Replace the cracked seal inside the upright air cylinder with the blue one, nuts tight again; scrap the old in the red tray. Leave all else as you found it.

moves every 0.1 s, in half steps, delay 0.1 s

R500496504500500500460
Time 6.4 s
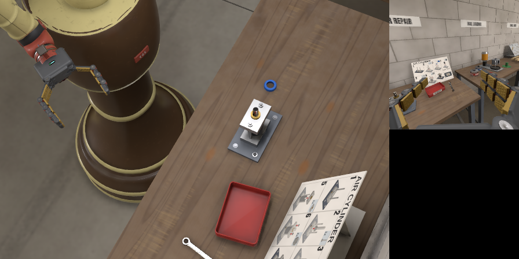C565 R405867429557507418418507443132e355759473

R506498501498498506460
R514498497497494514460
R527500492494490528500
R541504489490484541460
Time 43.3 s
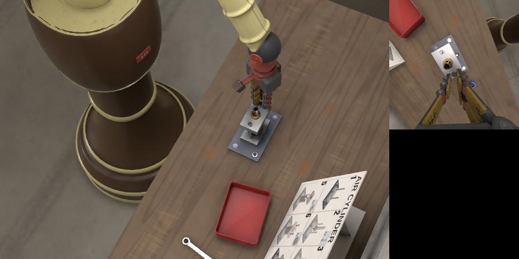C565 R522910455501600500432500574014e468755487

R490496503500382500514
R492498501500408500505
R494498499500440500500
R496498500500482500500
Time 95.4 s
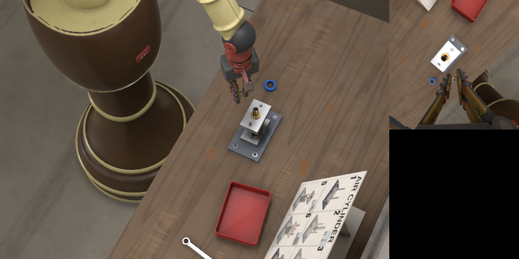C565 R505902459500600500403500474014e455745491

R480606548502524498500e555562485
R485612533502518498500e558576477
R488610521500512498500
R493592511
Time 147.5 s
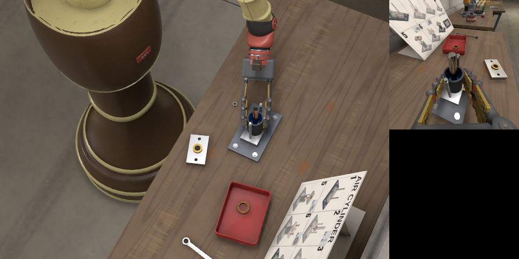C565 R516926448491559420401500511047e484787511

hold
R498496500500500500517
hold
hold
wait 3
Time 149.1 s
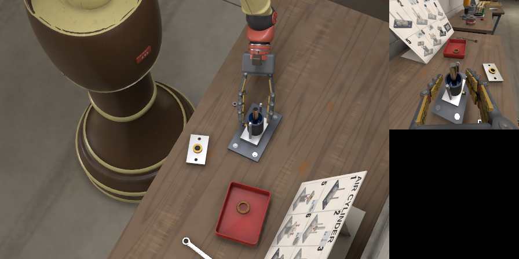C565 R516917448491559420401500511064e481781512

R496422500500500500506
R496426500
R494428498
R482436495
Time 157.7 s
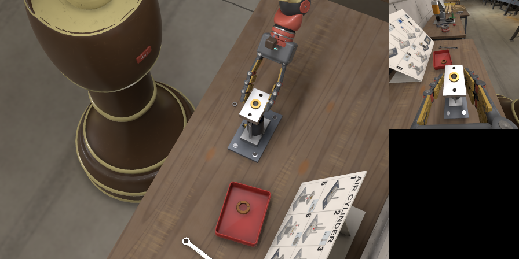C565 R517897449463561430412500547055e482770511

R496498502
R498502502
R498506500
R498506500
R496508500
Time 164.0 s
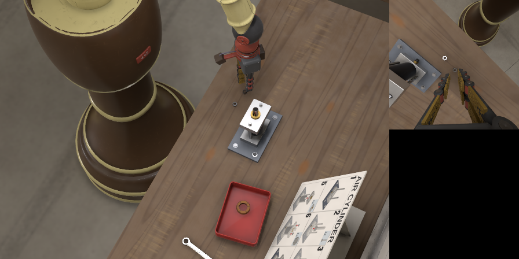C565 R511930481499600499472501596022e470764499

R496508502
hold
hold
hold
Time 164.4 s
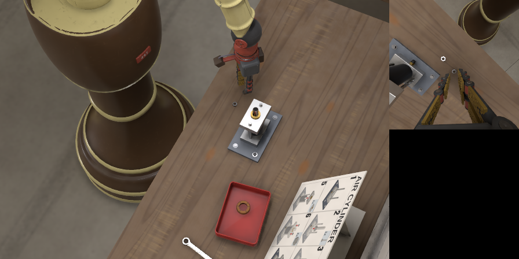C565 R511933482500600500472500596022e472767498

hold
hold
R496502500500516500500
R498506500500530500500
R498516500500534500500
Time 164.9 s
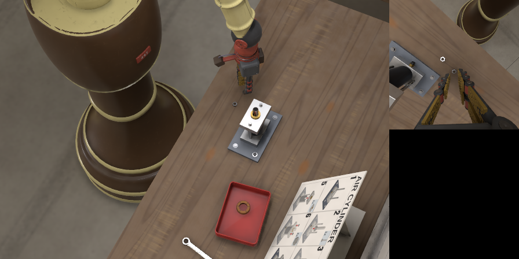C565 R511934482500600500480500598022e472767498

R498524500500528498500
R496528500500516498500
R498522500500506500500
R498512500
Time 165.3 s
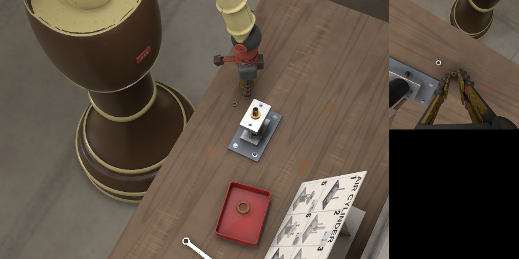C565 R511940482500600500496500600022e475773497

hold
hold
R496496500500500498488
hold
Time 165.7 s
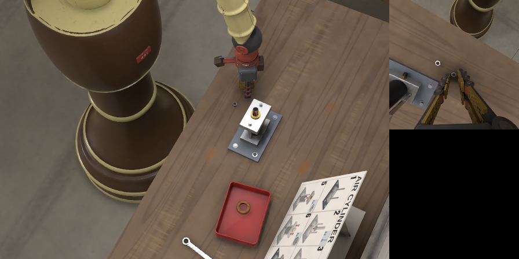C565 R511940482500600500496500600022e475773496

hold
hold
hold
hold
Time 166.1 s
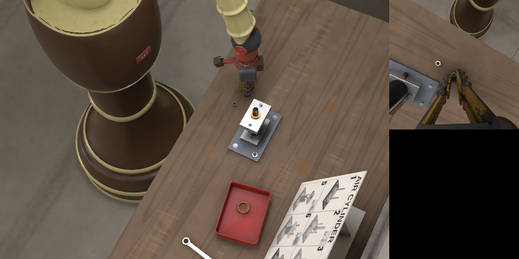C565 R511940481501600500496500600013e475773496

hold
R496498500500500500497
R496498500500500500497
R498498502500500500497
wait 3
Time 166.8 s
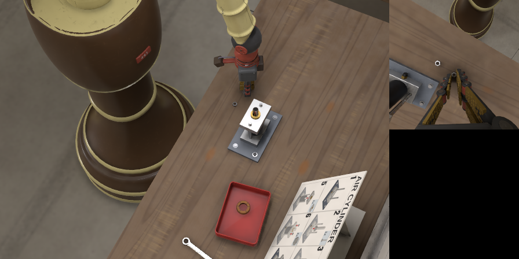C565 R511940482500600500496500600012e475773496

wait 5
R496480500
R496460498
R500432496500494500500
R501412492500486500500
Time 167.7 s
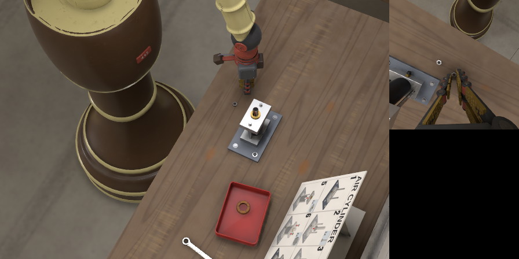C565 R511935481500600500496500600012e473770497

R504394482500472500500
R504388474500458500500
R511396465500442502500
R512414457500430502500
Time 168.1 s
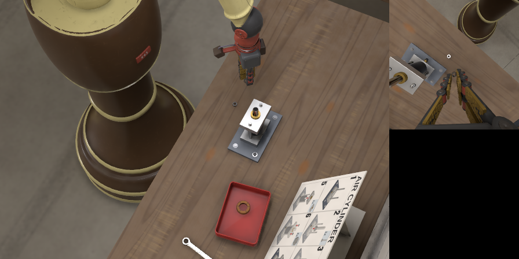C565 R512914478501600500472501596012e464756499

R516432449500418502500
R516446447500410502500
R516462447500408502500
R516476447500410500500
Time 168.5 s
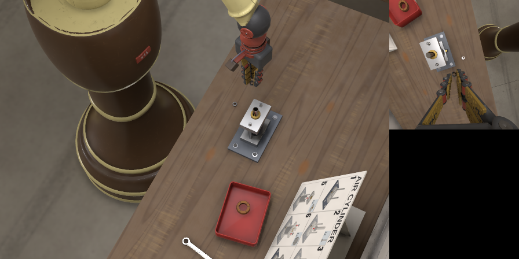C565 R516901468501600500423501564012e459749498

R514490451500416500500
R512500457498426500500
R507514468498444500500
R504522478500462500500
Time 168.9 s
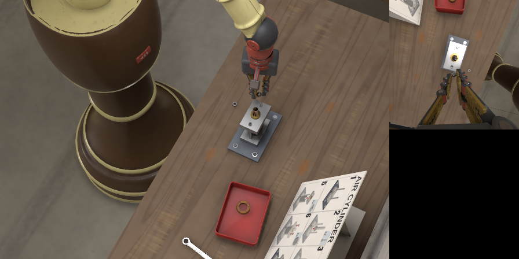C565 R519901458500600500401500512012e460750493

R501528488500480500500
R498528496
R498518502
hold
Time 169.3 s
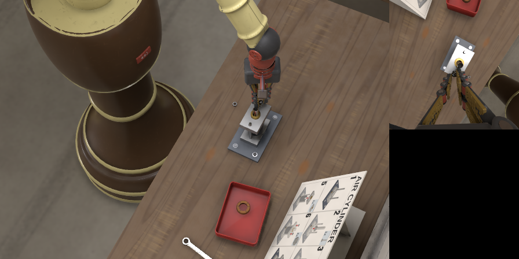C565 R520907456500600500400500499012e463755490

R496496500
hold
hold
hold
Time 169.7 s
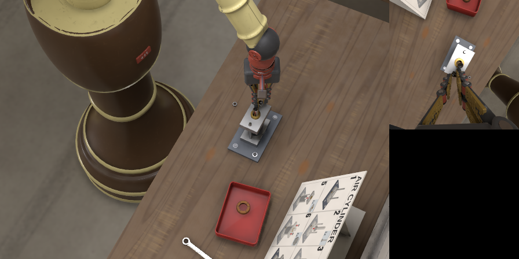C565 R520907456500600500400500499012e464755490

R498500500
R498504502
R496508502
R496508500
R496506500
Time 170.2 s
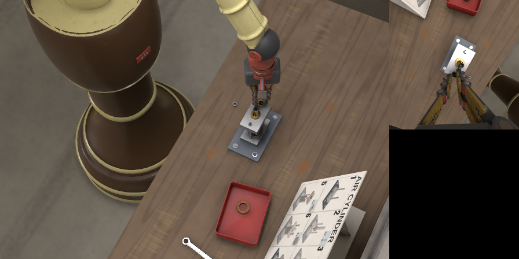C565 R520908456500600500400500499012e464756489

R498502500
hold
hold
R498498500500514500500
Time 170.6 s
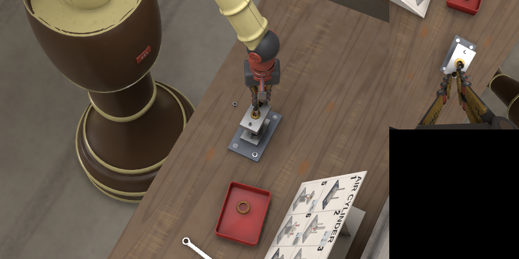C565 R520909456500600500400500499012e465757489

R500498500500534500500
R500498500500570498500
R502500498498602498500
R502500496500620500500
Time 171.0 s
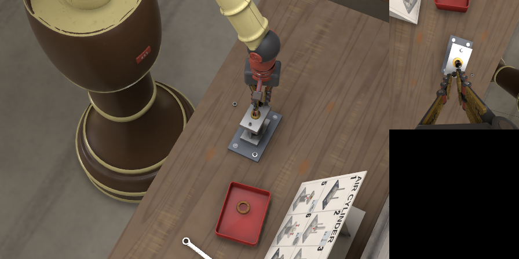C565 R521909456500600500403500524012e465757489

R502498496500624500500
R501498494500624498500
R499498494500620498506
R498498496500594498500
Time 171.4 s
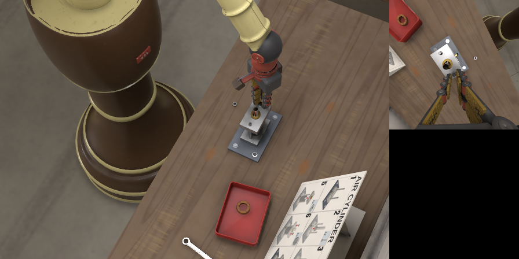C565 R522910455500600500457500590012e465757489

R496498498500560500500
R496498500500516500500
R498498502500478500500
R498496504500432500500
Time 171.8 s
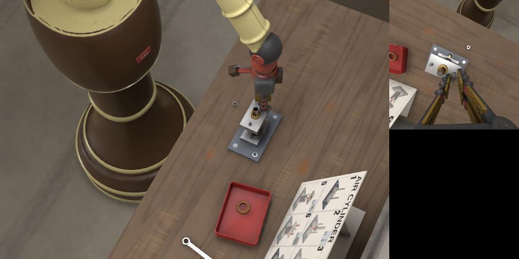C565 R522910454500600500501500600018e466758488

R496496506500396500500
R494496505500378500500
R492496505500376500500
R492496503500376500500
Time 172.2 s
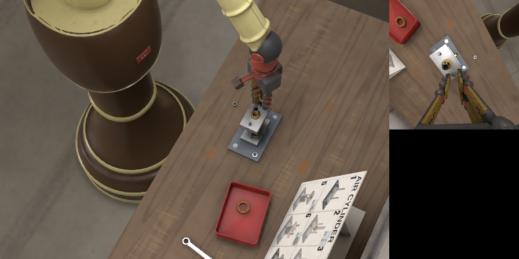C565 R522910455500600500441500580019e466757489

R492496501500382500492
R492498501500408500500
R494496501500440500500
R496496500500482500500
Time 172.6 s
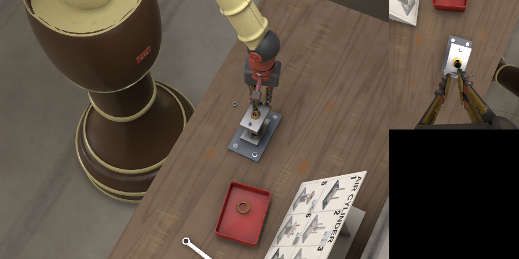C565 R520910456500600500401500513018e465757489

R498496500500522500500
R500496498500568500500
R502496498500604498496
R502496496500622498505
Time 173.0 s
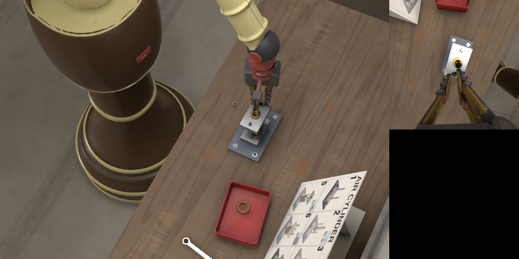C565 R521910456500600500403500524014e465757489

R502496496500624498500
R501496494500624500500
R499496494500618500514
R496496496500592498505
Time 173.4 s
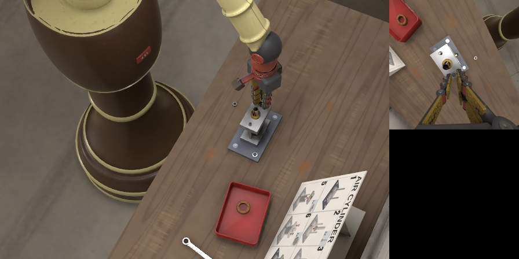C565 R522910455500600500457500590014e466757489

R496496498500560498500
R496496500500518500500
R498496502500478500500
R498498504500432500500
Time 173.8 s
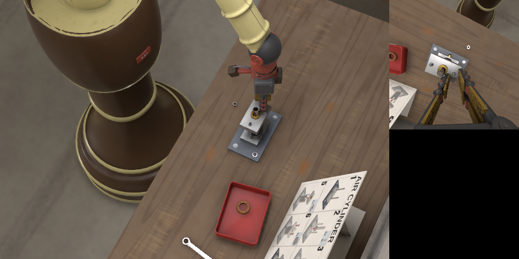C565 R522910454500600500501500600025e466757488

R498498506500396500500
R496496506500378500500
R492496505500376500500
R490496503500376500500
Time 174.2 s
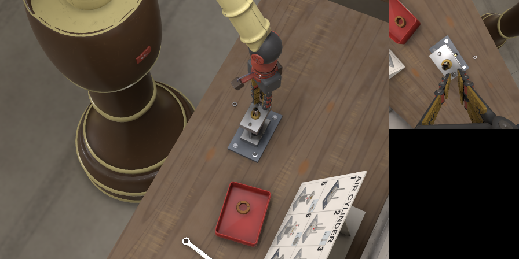C565 R522910455500600500441500581019e466757489

R490498503500382500491
R494496501500406500500
R496496502500440500500
R498496500500484500500
